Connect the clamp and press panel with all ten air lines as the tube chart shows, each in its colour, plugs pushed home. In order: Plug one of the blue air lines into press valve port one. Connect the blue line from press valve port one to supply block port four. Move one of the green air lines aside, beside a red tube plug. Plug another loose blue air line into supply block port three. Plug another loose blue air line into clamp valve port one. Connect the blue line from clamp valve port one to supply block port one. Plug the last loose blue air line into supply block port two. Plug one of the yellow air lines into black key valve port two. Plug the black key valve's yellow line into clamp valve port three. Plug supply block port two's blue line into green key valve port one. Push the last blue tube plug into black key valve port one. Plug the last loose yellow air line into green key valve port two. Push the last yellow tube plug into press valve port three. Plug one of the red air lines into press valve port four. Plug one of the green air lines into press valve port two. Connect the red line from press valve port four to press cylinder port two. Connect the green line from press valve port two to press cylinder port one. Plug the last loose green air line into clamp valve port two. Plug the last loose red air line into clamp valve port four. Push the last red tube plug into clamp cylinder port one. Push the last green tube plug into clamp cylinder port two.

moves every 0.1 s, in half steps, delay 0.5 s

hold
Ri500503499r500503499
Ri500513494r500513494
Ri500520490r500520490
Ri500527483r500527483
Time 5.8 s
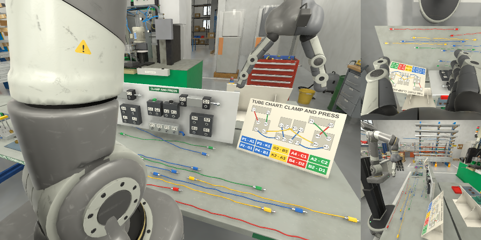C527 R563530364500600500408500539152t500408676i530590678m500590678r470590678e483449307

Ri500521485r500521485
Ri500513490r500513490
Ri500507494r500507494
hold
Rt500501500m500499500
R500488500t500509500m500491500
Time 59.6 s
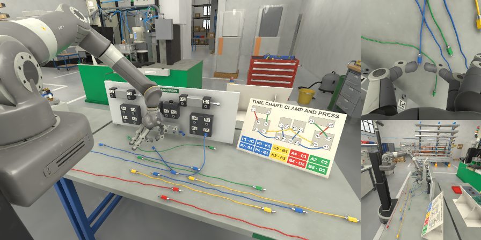C527 R462636456497600498415496447014t500480658i530625657m500517660r470619662e406496420

R502530501
R500516500
hold
hold
hold
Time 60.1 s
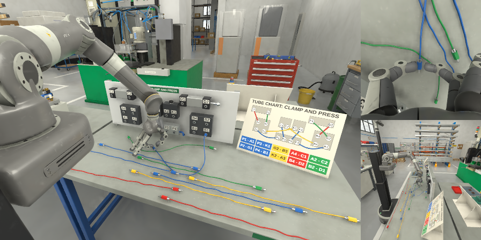C527 R461647456497600498415496447014t500480658i530625657m500517660r470619662e408504422

hold
hold
R500500500
hold
hold
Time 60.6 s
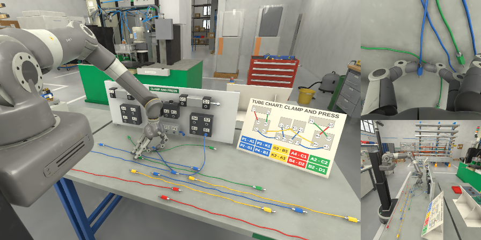C527 R461651456497600498415496447014t500480658i530625657m500517660r470619662e409507422

Rt500505499m500495500
hold
Rt500505500m500495500
Rt500504500m500495500
Rt500499500m500499500
Rt500503497i500498502m500492495r500504496
Rt500509494i500495505m500485490r500501499
Rt500513491i500491508m500480486r500497503
R500496500i500492507m500481487r500495504
R500486500t500515491i500492506m500480488r500494504
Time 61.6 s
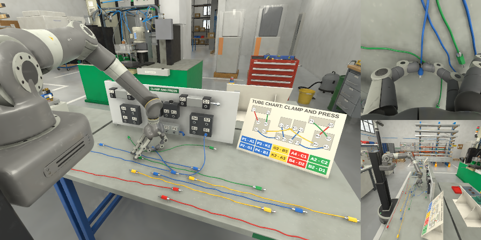C527 R461651456497600498415496447005t500485658i530625657m500513661r470619662e409507422

R500472500t500514492i500492506r500494504
R500458500r500495503
R500460500i500498501r500494504
R501480498r500494504
hold
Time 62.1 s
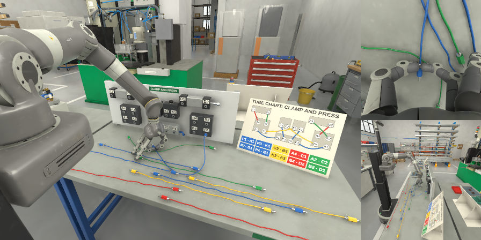C527 R461651456497600498415496447002t500485658i530617664m500511659r470615665e409507422

Ri500497502r500498501
Ri500495503
R504490500500506500500
R514476499500512500500i500498501r500499500
R524470499500520500500t500514491i500498501r500498501
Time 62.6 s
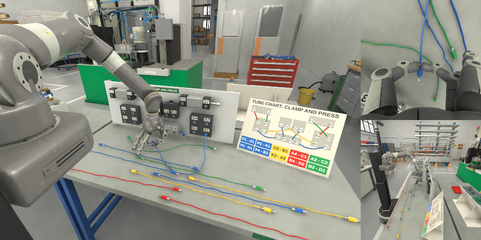C527 R461643456497600498415497447002t500485658i530608670m500511660r470605672e407501421

R530476497500530500500r500497501
R530486497500536500500i500498501r500497502
R530490497501536498500
R527490498499536497500i500498501r500497501
R526492500499538497500r500500499
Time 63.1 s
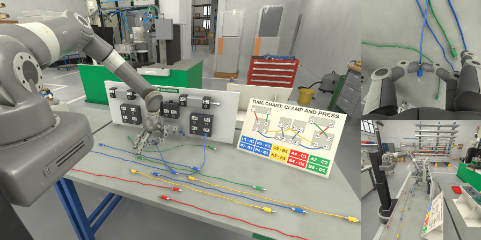C527 R463641456497600498413497451002t500485658i530603673m500511660r470603673e408499421

R527494502501538498500r500500499
R527496505500536500500i500498500r500497501
R526498511498536499500
R525502517499536497500i500498501
R522506525501536498500i500496502
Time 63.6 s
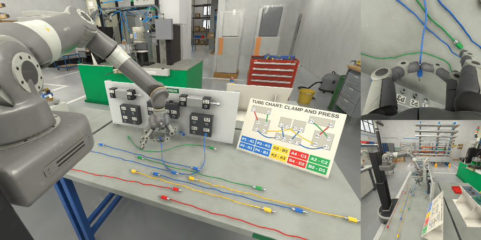C527 R471636455498600500402498481002t500485658i530601674m500511660r470599675e412497421

R520512533501532498500
R517514537501522498500
R513512532500510500500
R508508521
R504504512
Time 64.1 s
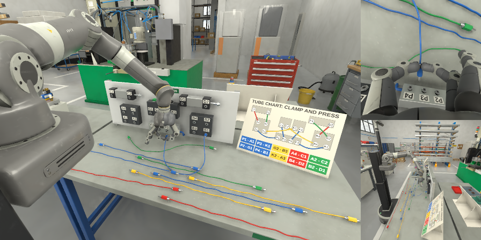C527 R478636458499600500401499517002t500485658i530598675m500511660r470595676e415500421

R501502503
hold
hold
hold
hold
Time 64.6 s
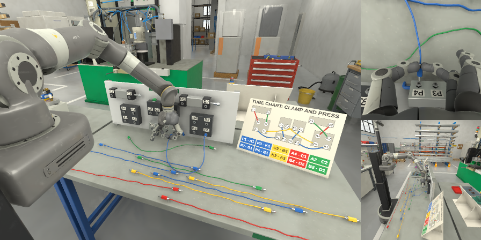C527 R482639466499600500406500534002t500485658i530595676m500511660r470595676e420507422

hold
R505502510501502498500
R509506520
R508506517501500498500
R506504509
R502502504
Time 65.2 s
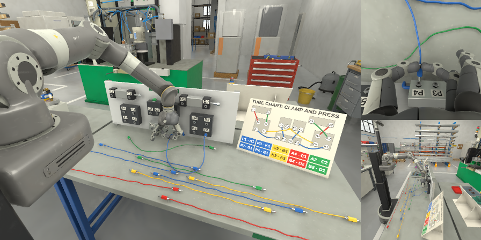C527 R482639466499600500406499534002t500485658i530595676m500511660r470595676e420507422

R501502506
R503502507
R503498507
R499490509508496498500
R499482509515492495500
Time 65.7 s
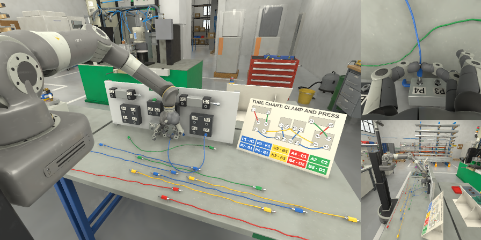C527 R484640470501600501406500534002t500485658i530595676m500511660r470595676e421510423

R499484509511494497500
hold
hold
hold
hold
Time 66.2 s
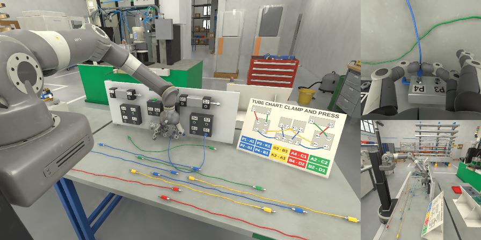C527 R484639471502600505405500532002t500485658i530595676m500511660r470595676e421509423

R500498504503498499500
R502498508504496498500
R502496513507496497500
R502496515508496498500
R502494520
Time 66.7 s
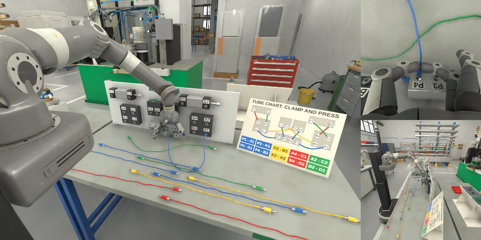C527 R484638472503600508405500531002t500485658i530595676m500510660r470595676e420506422

R503492525
R504490528504498498500
R505488531
R501490529
R499492528t500513491m500479485
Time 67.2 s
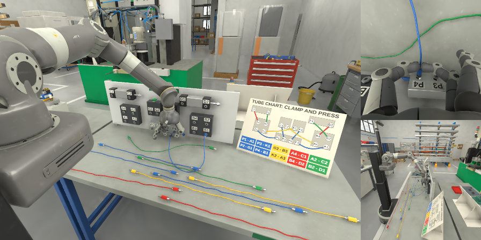C527 R485638472503599512404500528002t500485658i530595676m500510660r470595676e420506422

R502494527
R503494525
R501494517
R496492510
R495494504503502499500
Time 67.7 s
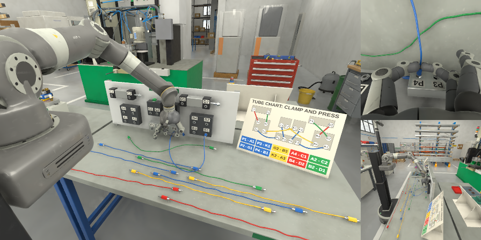C527 R485638473504599512404501527002t500485658i530595676m500510660r470595676e421506422

R496496500
hold
R496496500
hold
hold
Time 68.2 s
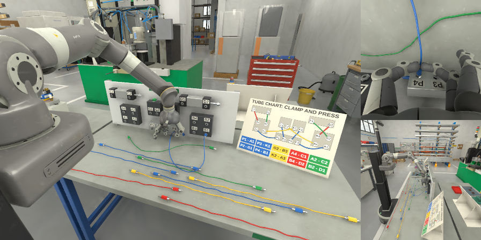C527 R485638473504599513404500527002t500485658i530595676m500510660r470595676e420506422

Rt500507496m500489494
Rt500500499m500499500
Rt500498500m500501500
Rt500497500m500503500
Rt500496500m500505500
Rt500495500i500509496m500506500r500507497
Rt500498500i500517491r500515493
Ri500522486r500521487
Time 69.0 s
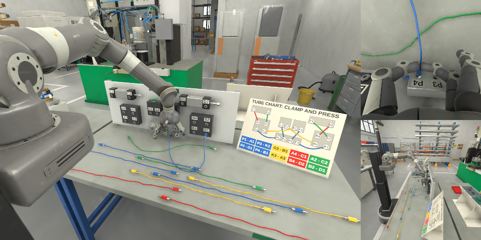C527 R485638473504599513404500527002t500484658i530595676m500510661r470594676e420505422

Ri500518487r500520486
Ri500513490
R499492497i500508494r500509492
R498476492r500505496
R492466479
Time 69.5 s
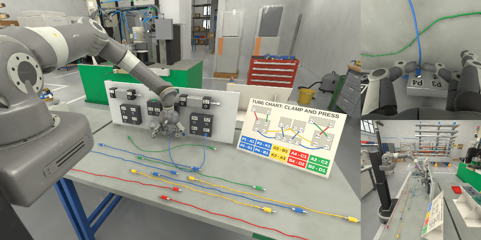C527 R485638473504599514404500528013t500480658i530607671m500516660r470606671e420505422

R480462460499498502500i500501499
R457466459497490501500t500500499
R428476479494478501500e446464488
R412488502493468503500e442484491
R414496518493464503500
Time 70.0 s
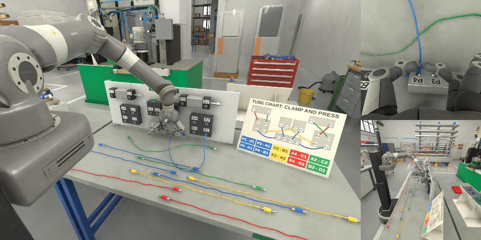C527 R484635472504599514404500528014t500480658i530624658m500517660r470624657e419502422

R423502526492464502500
R428504529493464500500
R428504529494462501500
R430504530494462501500
R432504531493464500500
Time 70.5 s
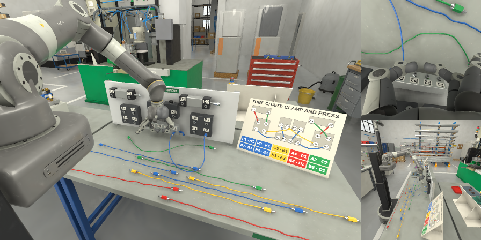C527 R467628467501599511400499509013t500480658i530623658m500517660r470625657e408492419

R429506532493464500500
R422508535494466501500
R415508539496466500500
R413510538497474498500
R418514534498486499500
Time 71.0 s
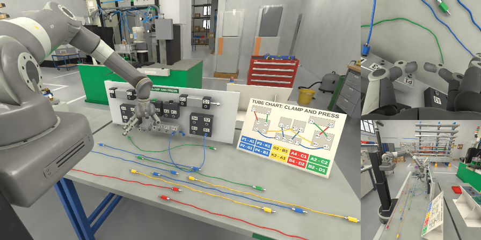C527 R447629474497600504404498474013t500480658i530623658m500517660r470625657e398494418

R437518527499494502500
R461526518
R480524509
R492514505
hold
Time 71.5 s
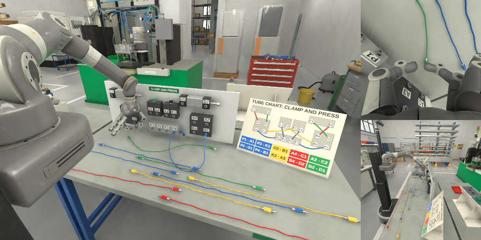C527 R425631485498600498415497447013t500480658i530623658m500517660r470625657e389501417

hold
hold
hold
hold
hold
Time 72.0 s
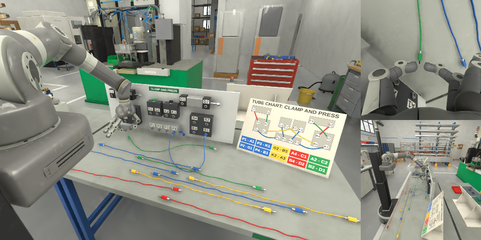C527 R417637488497600498416496446013t500480658i530623658m500517660r470625657e387508417

R504522490501498498500
R508544484
R506556487
R504554493500498500500
R502544497
R501532498
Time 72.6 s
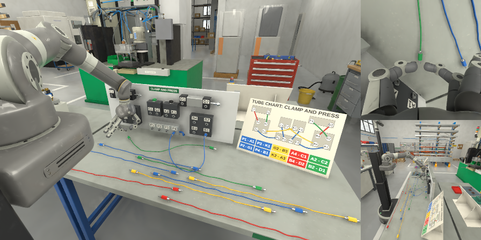C527 R417637488497600498416496446013t500480658i530623658m500517660r470625657e387508417

R500516500
R500506500
hold
hold
hold
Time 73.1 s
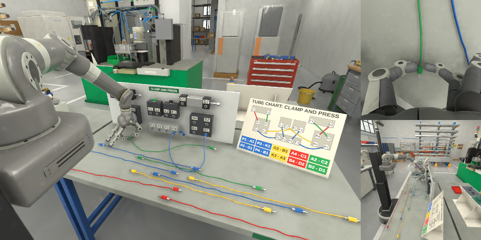C527 R418650486498600498417497445013t500480658i530623658m500517660r470625657e388517418

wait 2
Rt500505500m500494499
hold
Rm500495500
Rt500504500m500495500
Rt500501499i500501499m500497498
Rt500504497i500498501m500492495r500497503
R500496500i500496503r500495505
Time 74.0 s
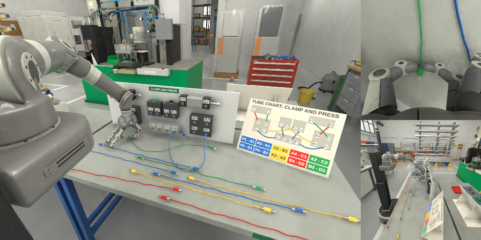C527 R418652486498600498417497445009t500482658i530623658m500514660r470625657e389518418

R500488500t500506497i500495504m500490495r500492506
R500472500i500495504r500491507
R498458499i500496503r500492506
R486448501i500496502r500496502
R465438504i500497502m500490494r500499501
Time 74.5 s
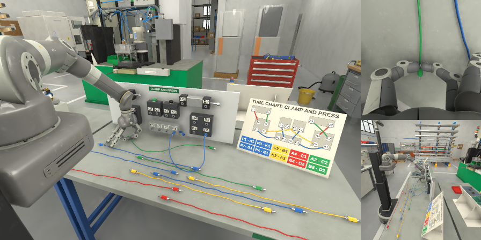C527 R418652486498600498417497445003t500485657i530620661m500511660r470623658e389518418

R438438509
R413446512
R399454515t500507496i500502498m500488493r500502499
R395456518t500508496
R401450517m500487493
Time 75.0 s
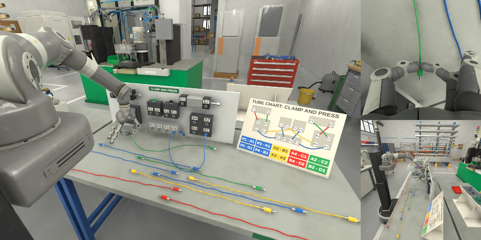C527 R417643486497600499417497445002t500485658i530609669m500510660r470608671e386511417

R408436516m500487492
R417422517500502500500m500486492
R427414516500504500500t500509495m500486491
R437406515499506502500m500484490
R445402513499508502500t500510494m500483489
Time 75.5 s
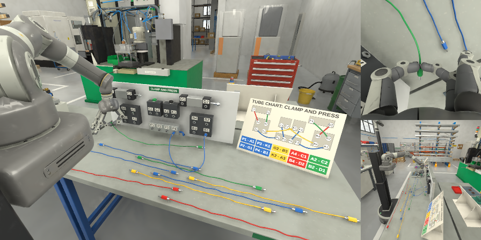C527 R394628489498600498417497445002t500485658i530603673m500510660r470608670e375503412

R455396512500510500500t500512493m500481488
R468390511500510500500t500513492m500479486
R481388507498510499500t500514492m500478485
R494386506497510501500
R508386502499512502500r500499500
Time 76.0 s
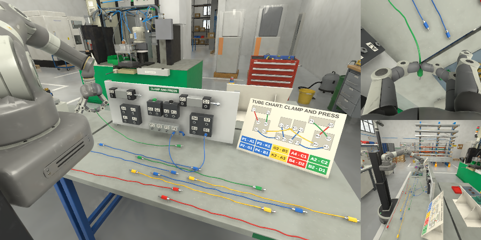C527 R370604494497600499415497448002t500485658i530602674m500510660r470608670e368495406

R522388499500512500500
R534390495500512500500r500498501
R542394493500512500500r500495503
R547396492497512501500
R550396491497510501500
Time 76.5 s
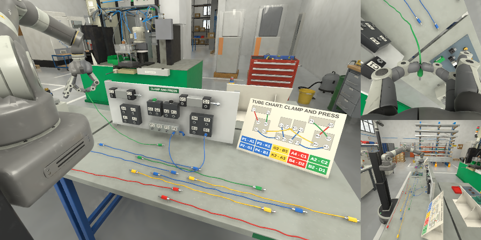C527 R364577497498600499411497455002t500486658i530602674m500511660r470608670e369482402

R549396493498510499500
R547396492498508499500r500498501
R544396489500506500500
R539400491500506500500
R534408490
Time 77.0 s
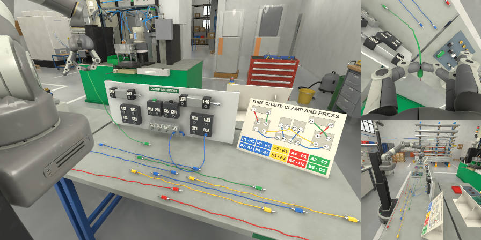C527 R374543495497600499406497467001t500486658i530602674m500510660r470603673e375467397

R528420493m500477484r500498501
R520432494
R516444493
R499464478m500481488
R476488450t500510495i500507495m500484491r500500499
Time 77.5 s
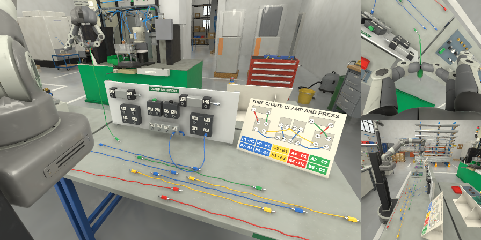C527 R386515492497600500404497474001t500486658i530602674m500510660r470601674e385456394

R460498428t500507496i500508495m500488493r500501499
R457500422t500506497i500510493m500491495r500503498
R460502424t500504498i500511492m500494497r500507496
R462502425t500503499i500511492m500495498r500510494
R460500424i500511492m500495497r500511494
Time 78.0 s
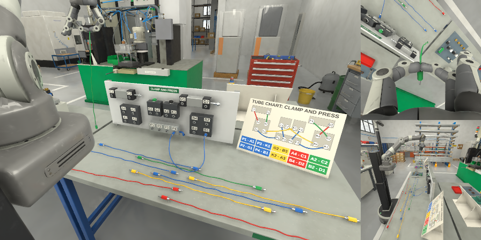C527 R389500488497600500404497474000t500487657i530602674m500508660r470599675e391452393

R458500423i500510492r500509495
R459502426r500505496
R459502426i500506495r500504496
R459502426
R459500426r500502499
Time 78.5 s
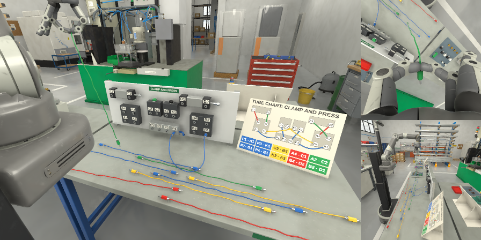C527 R378501467497600500404497474000t500487658i530610669m500508660r470607670e382438371

R470500442
R486500473
hold
Ri500504497
Ri500503497
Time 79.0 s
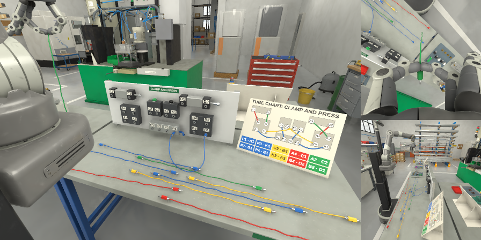C527 R366501447497600500404497474000t500487658i530615665m500508660r470616663e384429351

Ri500502498r500499500
Rr500499501
Ri500495503r500498502
hold
Ri500495503r500501499
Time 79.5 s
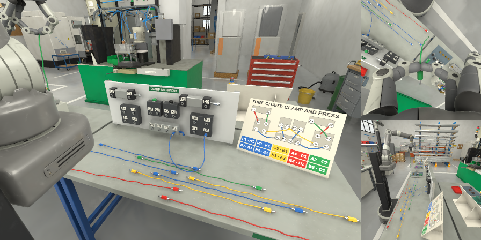C527 R363501441497600499404497474000t500487658i530616664m500508660r470616664e388426345

hold
R500510500
R500532500
R504556498
R513578494
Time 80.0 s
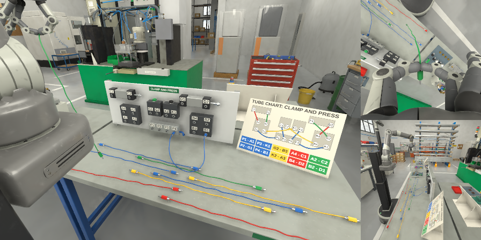C527 R363501441497600499404497474000t500487658i530613666m500508660r470614666e387426346

R529588487r500504497
R553590479i500501500
R574582471500504500500t500504498m500494497r500504497
R586574466500514500500m500493496
R590568464502524501500t500505497m500492495e542484488
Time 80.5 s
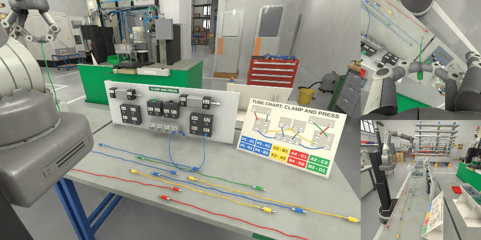C527 R363510441497600499404497474000t500487658i530611667m500508660r470613667e386427346

R591564462502534501500i500499500
R594560461501540498500t500506497i500499501m500491495
R594560461501546498500t500504498m500494497
R594560461500550500500t500503498i500502499r500501499
R594558461500554500500
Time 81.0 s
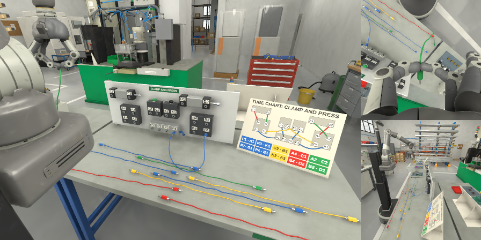C527 R381534434497600499402497481000t500487658i530612667m500508660r470617664e390425345

R594560461501558498500i500503498r500502498
R594562461499560497500
R590564464500562500500
R590566464500562500500i500502498
R589566463499562497500
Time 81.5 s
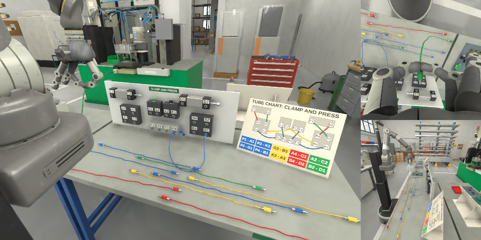C527 R407551423496600501403496523000t500487658i530613667m500508661r470617664e397423344

R585566465501560498500
R578566468501558498500
R577564470501554498500
R574564471501552498500
R574568468500550500500
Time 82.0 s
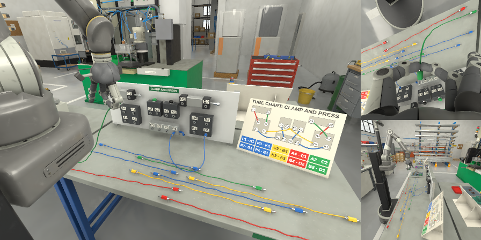C527 R432569412497600502433496574000t500487658i530616664m500508661r470615665e394427355

R573570469500548500500t500504498i500498501m500493496
R575572469501548498500
R576578467503546499500t500505497i500497502m500492495r500503497
R576580467503542499500e591572570
R578582468500538500500t500506496i500497503m500490494r500503498
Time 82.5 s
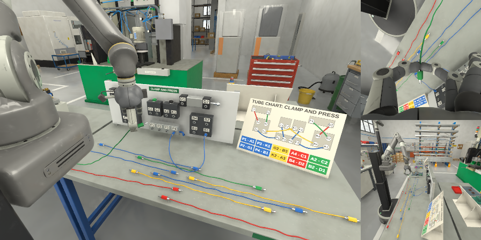C527 R454588404500600503480497598000t500487658i530617663m500508661r470615665e400437378

R577582470500528500500t500505497m500492495
R575582469501514498500t500503498i500499501m500495497r500505496
R575582469i500501499e587590530
R574584471503500499500i500503498r500504497e581594524
R570580475e575590515
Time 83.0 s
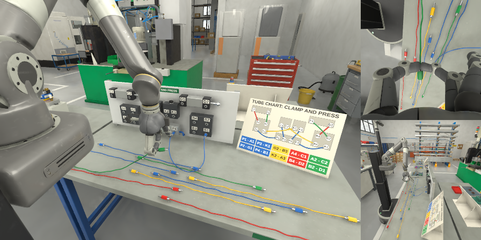C527 R475610394501600503524497597000t500487658i530614665m500508660r470613667e421454400

R561572477501500498500e564580506
R550564479i500501499e554566500
R540556485i500502498e544560497
R530544490e529548499
R520532494t500504498i500500499m500494497
